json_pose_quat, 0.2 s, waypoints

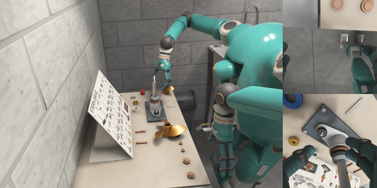R 410 -223 922, 22 24 -95, -72 70 1, 49, tips 0 -33 145, 12 32 146, -12 33 147. L 276 307 907, 0 0 -100, 0 -100 0, 126, tips 0 75 145, 12 -74 147, -12 -74 147. Base. Camera 535 842 1453, -2 -88 -47, -100 5 -5
{"right": {"position": [0.410, -0.223, 0.922], "rotation": [0.150, -0.383, 0.909, 0.071], "gripper": 0.049, "thumb": [0.000, -0.033, 0.145], "index": [0.012, 0.032, 0.146], "middle": [-0.012, 0.033, 0.147]}, "left": {"position": [0.276, 0.307, 0.907], "rotation": [0.002, 1.000, 0.001, 0.000], "gripper": 0.126, "thumb": [0.000, 0.075, 0.145], "index": [0.012, -0.074, 0.147], "middle": [-0.012, -0.074, 0.147]}, "base": [0.000, 0.000, 0.000]}

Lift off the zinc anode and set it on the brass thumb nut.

{"right": {"position": [0.410, -0.191, 0.922], "rotation": [0.146, -0.384, 0.909, 0.072], "index": [0.012, 0.033, 0.146]}, "left": {"rotation": [0.002, 1.000, 0.001, -0.001]}}
